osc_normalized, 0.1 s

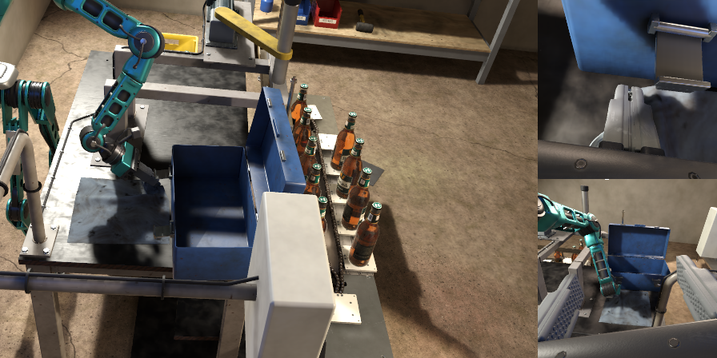R 350 -58 527, -8 99 -7, 96 9 26, 94. L 256 531 42, -2 78 -62, 100 2 0, 2. Camera 1567 627 1177, -76 13 -64, 6 99 14

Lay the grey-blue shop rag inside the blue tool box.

[0.000, 0.000, 0.000, 0.000, 0.000, 0.000, -1.00, 0.092, -0.035, 0.054, -0.023, -0.029, -0.070, 1.00]
